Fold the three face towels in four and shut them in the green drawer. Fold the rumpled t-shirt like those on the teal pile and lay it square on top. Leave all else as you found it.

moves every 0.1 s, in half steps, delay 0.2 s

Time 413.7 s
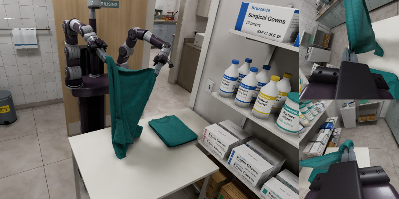C528 R457589512561544435427500431003e380571604 L526615556477554419463572559007e482576641

R480504498504500503500 L515414509493486480500
R480504498 L513418508491488482500
R484502499 L509436506492490486500
R488502500502500500500 L507454505496492489500
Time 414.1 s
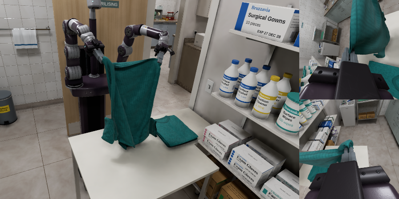C528 R453590511561547435427500431003e379571605 L530597558492552415469580552007e477574644

L503476505
hold
R498498502 L498498502498500500500
hold
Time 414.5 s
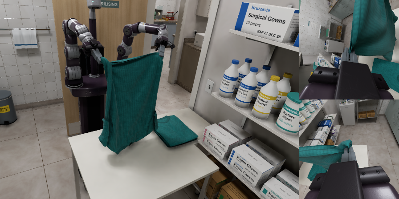C528 R452591511560547436427500432003e379571605 L531591558498551414471582549007e475573645

hold
hold
L498498502
R500498502
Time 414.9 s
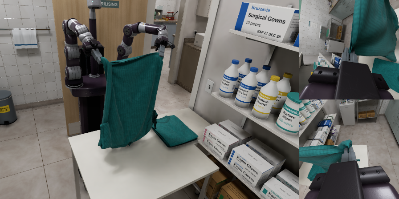C528 R451591511560547436427500432003e379571605 L531591558498550414471582549007e475573645

hold
hold
hold
hold
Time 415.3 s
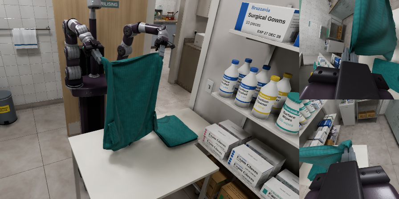C528 R452591511560547436427500432003e379571605 L531591558498551414471582549007e475573645

R497492504 L498492502
R497480504e500484500 L498480502e500484500
R498466502e500466500 L497468504e500466500
R498456502e500456500 L497456504e500456500
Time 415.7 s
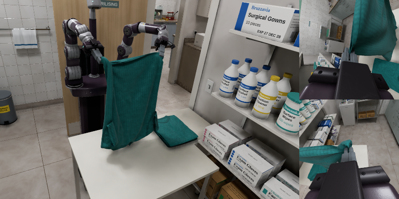C528 R452589511560547436427500432003e379570605 L531589558498551414471582549007e475572645

R497448504e500456500 L497448504e502458498
R497446504e500458500 L497444504e502458498
R497452504e500458500 L497450504e500458500
R498454502e500458500 L498456502e500458500
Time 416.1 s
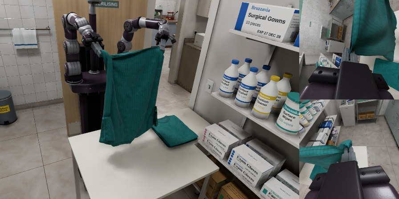C528 R452579511560547436427500432003e379560605 L531578558498551414471582549007e476563645

R498454502e500458500 L498456502e500458500
R498456502e500458500 L498456502e500458500
R498456502e500458500 L498456502e500458500
R497456504e500458500 L498454502e500456500
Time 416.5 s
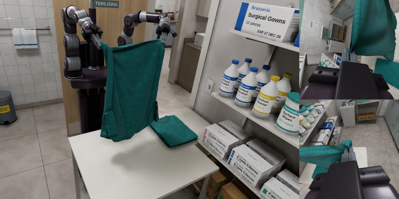C528 R452570511560547436427500432003e379553605 L531571558498551414471582549007e476556645

R497458504e500458502 L497458504e500458500
R498458502e500458500 L497458504e500458500
R498458502e500458500 L497458504e500458500
R497468504e500458502 L498468502e500458500
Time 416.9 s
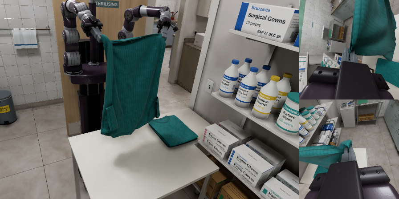C528 R452561511560547436427500432003e379544605 L531561558498551414471582549007e476547645

R497480504e498470502 L498480502e498470502
hold
hold
hold
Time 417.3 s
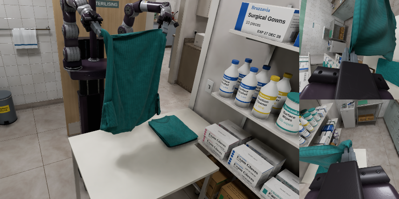C528 R452556511560547436427500432003e379536605 L531556558498550414471582549007e475538645

hold
hold
hold
hold
